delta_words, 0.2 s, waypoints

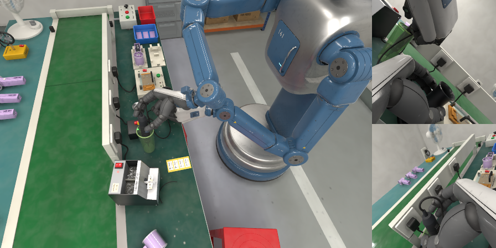R -138 660 459, -67 57 -48, -53 8 84, 57, tips 21 27 177, 34 105 178, 9 105 178, -14 57 94, -30 55 85. L -64 751 658, -70 17 70, 71 0 71, 38, tips 22 -36 176, 29 -95 178, 6 -96 178, -18 -95 173, -39 -93 155. Camera 848, 3 83 56, 100 -3 0

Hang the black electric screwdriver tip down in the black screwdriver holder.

R left 2 down 2 near 1 tipaway 0 close 6t500504500i500496500m500496500r500500500l500500499 L up 1 tipaway 0 close 15t503470491i500517495m500509497r501505498l500500500
